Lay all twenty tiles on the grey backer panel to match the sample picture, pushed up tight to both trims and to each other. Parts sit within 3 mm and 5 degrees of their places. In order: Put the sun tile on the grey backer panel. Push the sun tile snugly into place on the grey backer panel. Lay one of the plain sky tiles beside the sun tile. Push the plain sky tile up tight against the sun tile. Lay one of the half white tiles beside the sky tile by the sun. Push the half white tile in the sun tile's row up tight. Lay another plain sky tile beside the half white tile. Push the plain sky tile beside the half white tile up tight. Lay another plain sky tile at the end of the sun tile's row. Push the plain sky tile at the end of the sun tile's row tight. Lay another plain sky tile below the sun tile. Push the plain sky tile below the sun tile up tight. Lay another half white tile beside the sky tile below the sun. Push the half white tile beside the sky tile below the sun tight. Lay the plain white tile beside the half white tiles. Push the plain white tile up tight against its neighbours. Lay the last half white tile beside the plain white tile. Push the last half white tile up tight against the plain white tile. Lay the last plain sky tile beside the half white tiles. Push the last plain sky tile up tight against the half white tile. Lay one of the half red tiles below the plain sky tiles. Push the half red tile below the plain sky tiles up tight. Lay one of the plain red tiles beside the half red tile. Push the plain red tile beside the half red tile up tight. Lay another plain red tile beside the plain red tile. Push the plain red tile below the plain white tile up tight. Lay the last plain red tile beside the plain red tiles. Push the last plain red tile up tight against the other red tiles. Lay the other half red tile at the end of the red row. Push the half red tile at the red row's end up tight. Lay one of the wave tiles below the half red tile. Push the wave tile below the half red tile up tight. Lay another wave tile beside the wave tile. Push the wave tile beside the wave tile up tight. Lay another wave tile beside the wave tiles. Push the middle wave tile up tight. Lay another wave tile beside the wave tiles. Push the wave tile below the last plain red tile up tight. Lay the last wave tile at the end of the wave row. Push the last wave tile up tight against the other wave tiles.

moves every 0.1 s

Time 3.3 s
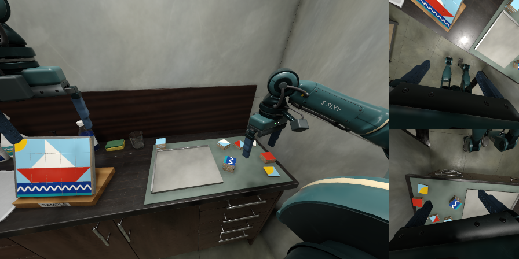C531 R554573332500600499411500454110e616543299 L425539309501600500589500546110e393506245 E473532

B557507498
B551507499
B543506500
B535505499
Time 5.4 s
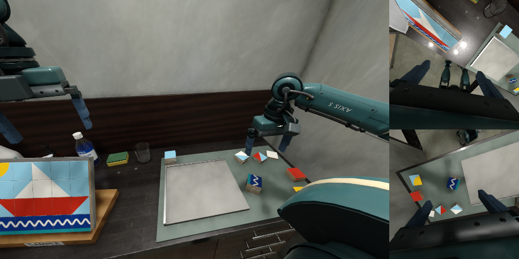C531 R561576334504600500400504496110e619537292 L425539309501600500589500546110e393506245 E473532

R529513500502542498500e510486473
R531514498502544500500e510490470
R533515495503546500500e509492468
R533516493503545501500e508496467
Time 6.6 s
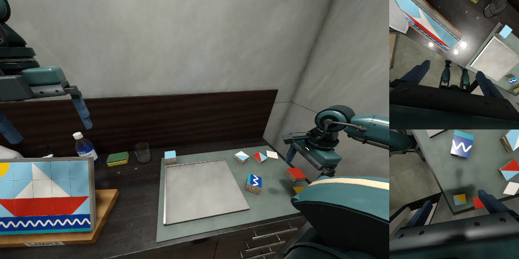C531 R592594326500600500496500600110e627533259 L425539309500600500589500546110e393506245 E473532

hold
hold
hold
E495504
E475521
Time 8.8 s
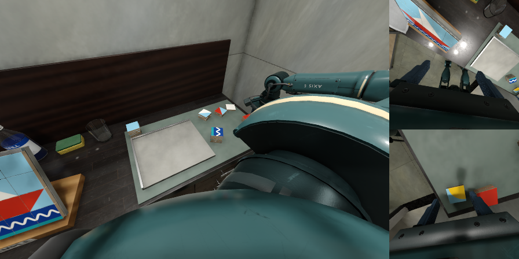C546 R573608358500600499468501595072e611528299 L404534284501600500571500571110e392501214 E455546

R514520507e499503504
R506509503e500501501
Re500502501
R500500500
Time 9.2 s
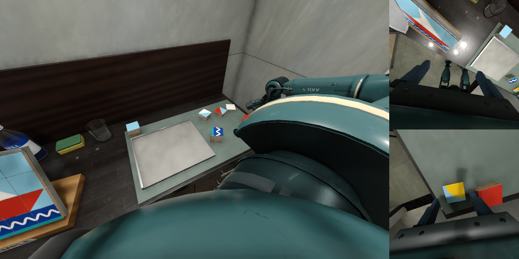C546 R577614360500600499468501595072e610530300 L404534284501600500571500571110e392501214 E455546

hold
hold
hold
R500505500
R500511500
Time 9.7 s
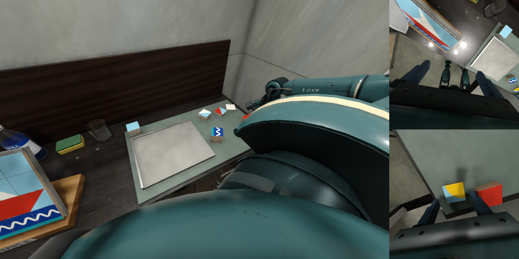C546 R577615360500600500468501595072e610530301 L404534284501600500571500571110e392501214 E455546

R500513501
R500511501501501500500
R500510500
R499509500
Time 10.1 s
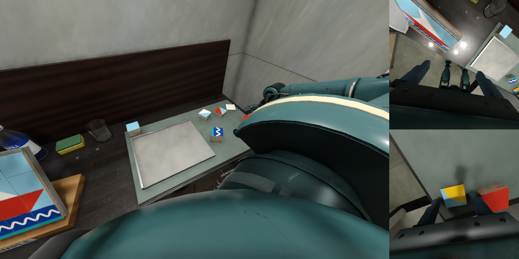C546 R577619360500600500469500595072e610530303 L404534284501600500571500571110e392501214 E455546

R500508501
R500507501500500500473
R500504500
R500502499
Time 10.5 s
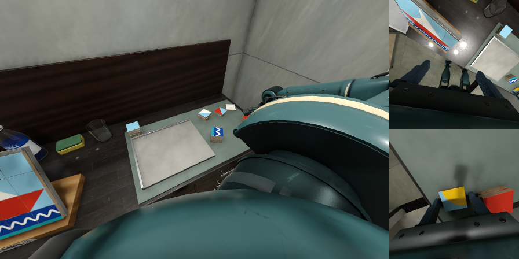C546 R577623361500600500468500595067e609531304 L404534284501600500571500571110e392501214 E455546

hold
R500501500
hold
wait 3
R500495500
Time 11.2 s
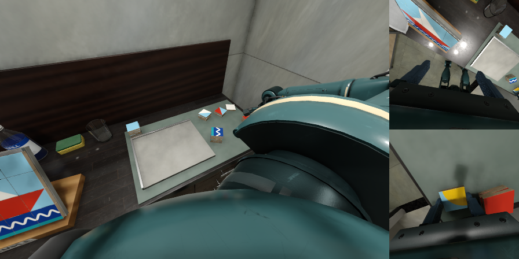C546 R577623360500600500469500595054e609530304 L404534284501600500571500571110e392501214 E455546

R499489499
R493481498
R484476498
R470474497500499500500e499501502
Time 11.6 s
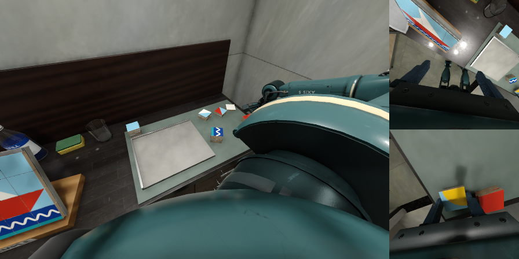C546 R573615360500600500468500595054e610529302 L404534284501600500571500571110e392501214 E455546

R456477495e496506511
R446482493500498500500e492507520
R439488492e486508530
R438495492500498500500e481512536
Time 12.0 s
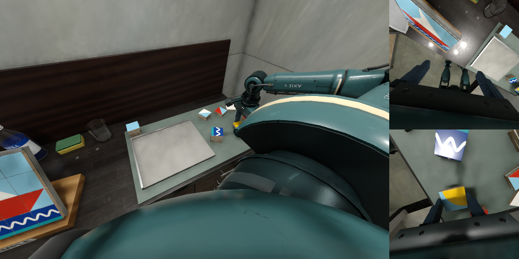C546 R551607357501600500466500594054e606532311 L404533284500600500571500571110e392501214 E455546

R437498493500498501500
R438500492500498501500
R438501492500498501500
R438500492500498501500
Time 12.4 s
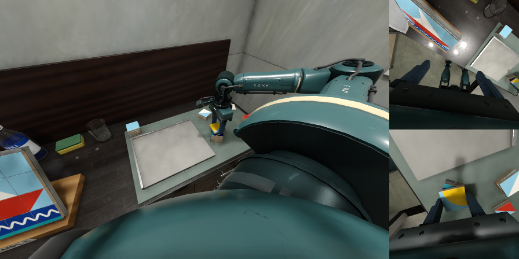C546 R523607353500600500463500593054e593538329 L404533284500600500571500571110e392501214 E455546

R438500492500498500500
R437500492500498500500
R438500492500498501500e446511529
R437500491500498501500e444510524
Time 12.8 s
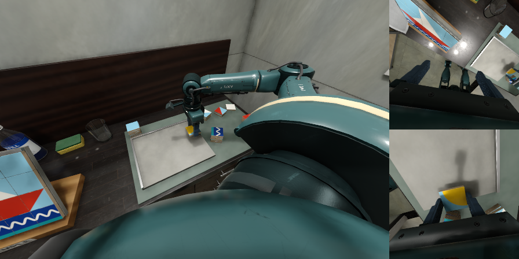C546 R499607350501600500461501592054e570545344 L404533284500600500571500571110e392500214 E455546

R439500491500498501500e440508519
R438502491500498500500
R438502492500498500500
R437505491500498501500
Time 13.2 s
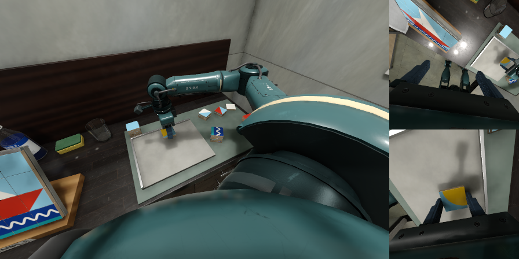C546 R469607345501600499458501591054e542548350 L404533284500600500571500571110e393500214 E455546

R439507491500498501500
R445509492500498501500
R452509493501498501500
R465507495
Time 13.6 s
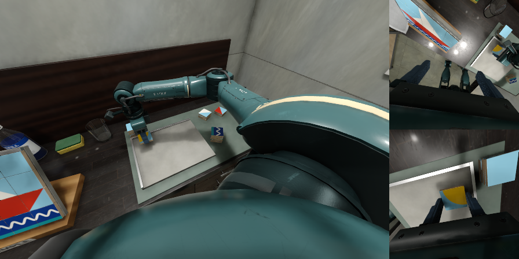C546 R446611342501600499456501590054e518551347 L404533284500600500571500571110e393500214 E455546

R479504498500499501500
R491502500
hold
hold
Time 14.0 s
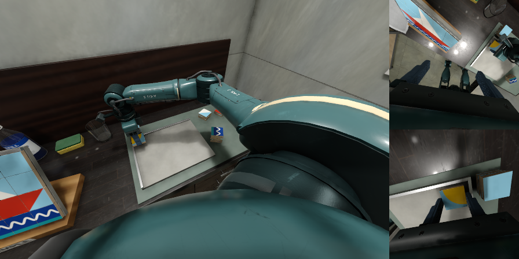C546 R438612341500600500454500589054e513552346 L404533284500600500571500571110e393500214 E455546

hold
R500500500
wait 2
R502506500
R503511500
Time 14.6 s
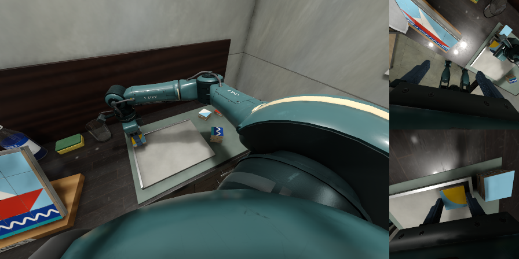C546 R439614341500600500454500589054e513552346 L404533284501600500571500571110e393500214 E455546

R502512500
R500510499
R498508499
R498505499
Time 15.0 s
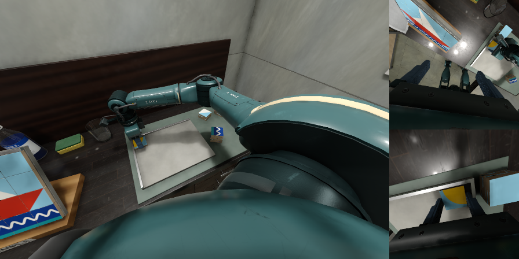C546 R438618341500600500454500589054e513554345 L404533284501600500571500571110e393500214 E455546

R498503499
R498502499500500500510
R498502499500500500507
hold
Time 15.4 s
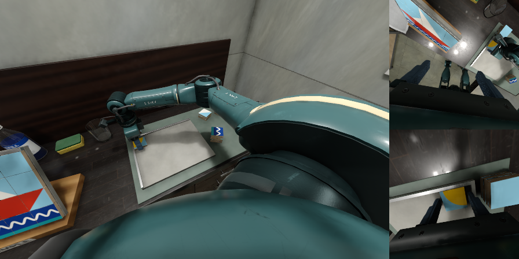C546 R438619340501600500454500589061e512555345 L404533284501600500571500571110e393500214 E455546

hold
R500500500501500501500
R500500501507500503500
R500500501512500506500
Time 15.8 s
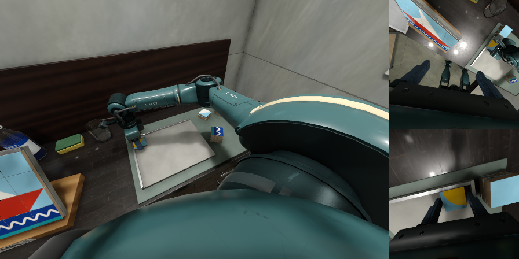C546 R438619341497600507454493589061e513555345 L404533284501600500571500571110e393500214 E455546

R498498502512500506500
R497497504509500505500
R495498507
R494499508501500501500
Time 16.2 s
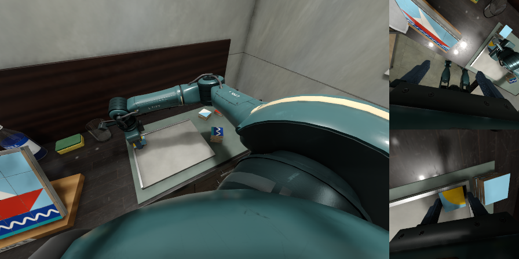C546 R437618342491598517455481587061e514554346 L404533284501600500571500571110e392501214 E455546

R495500507
R497500505
R498500503
hold
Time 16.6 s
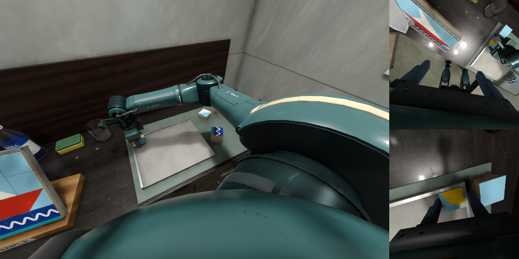C546 R435618344491598517455481587062e513554346 L404533284500600500571500571110e392501214 E455546

hold
R500496499
R501492498500500500510
R501488498
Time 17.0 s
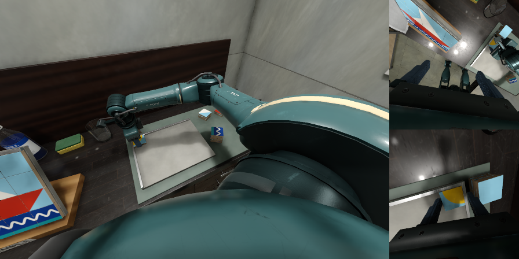C546 R435616344491598517455481587067e514553346 L404533284501600500571500571110e393500214 E455546

R501485499499500499500
R500481500497500498500
R498479503495500497500
R493483512493500496500
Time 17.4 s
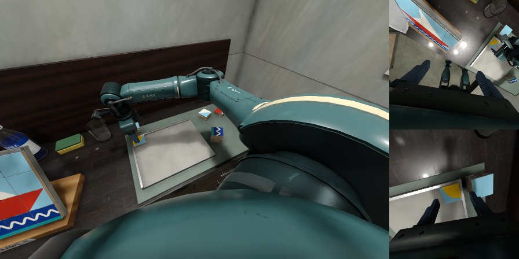C546 R435607345495599512454487588072e513550346 L404533284501600500571500571110e392501214 E455546

R487489522492499496500
R483497529492499496500
R480500533494499497500
R484500527496499498500
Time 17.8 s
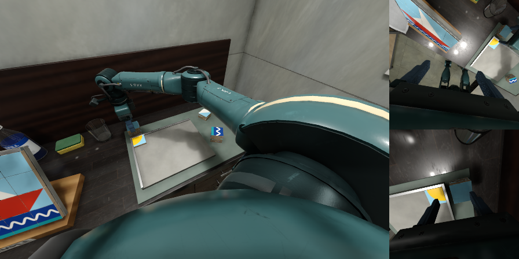C546 R427606358500600501453499588072e502548341 L404533284500600500571500571110e393500214 E455546

R490500518
R496500509
R499500503
hold
R500500501500500500500
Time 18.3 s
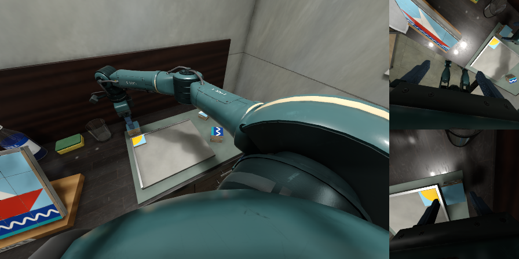C546 R425606361500600500453500588072e496547338 L404533284500600500571500571110e393500214 E455546

hold
hold
R500506500
R500511500
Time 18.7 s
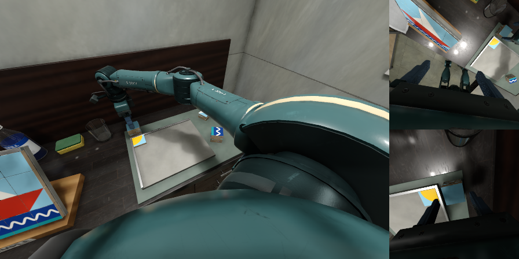C546 R425606362500600500453500588072e496547338 L404533284501600500571500571110e392501214 E455546

R500512500
R500510501
R500509500
R500508500500500500473
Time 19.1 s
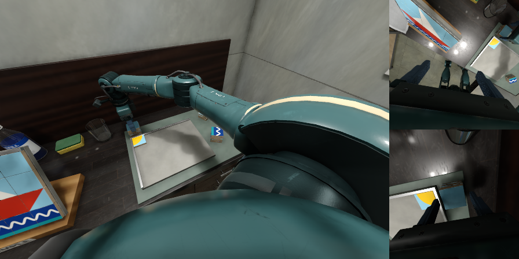C546 R425611362500600500453500588072e496549338 L404533284501600500571500571110e393500214 E455546

R500505500
R500503500
hold
hold
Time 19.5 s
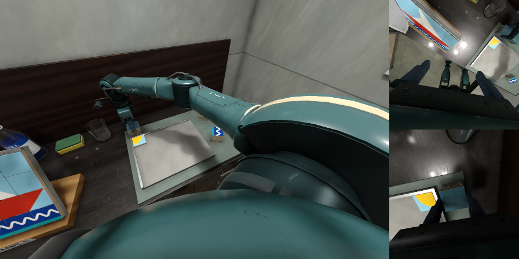C546 R425613362500600500453500588054e495550337 L404533284501600500571500571110e392501214 E455546

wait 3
R500496500
R501491500
R506491497
R513494492
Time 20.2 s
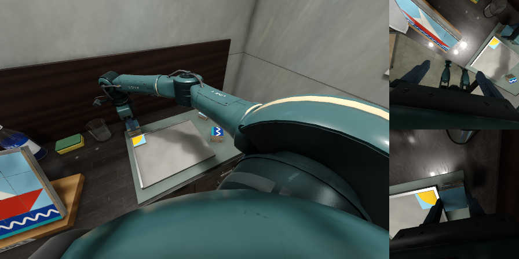C546 R426610361500600500453500588054e497549339 L404533284501600500571500571110e393500214 E455546

R526497486500501500500
R539500480
R544504477500501500500
R542508476
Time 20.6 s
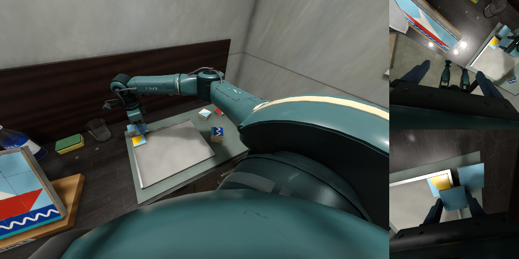C546 R439610354500600501453499588054e516550347 L404533284501600500571500571110e392501214 E455546

R531511482
R520512489
R509507495
hold
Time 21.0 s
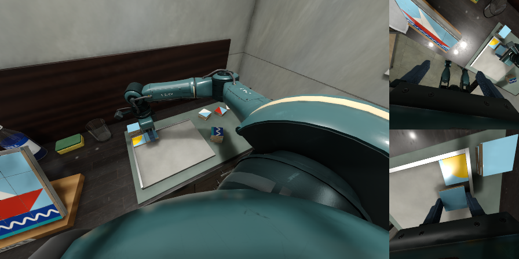C546 R451614347500600500454500589054e525552349 L404533284501600500571500571110e393501214 E455546

R500500500
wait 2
R500504500
R500507500
R500509500
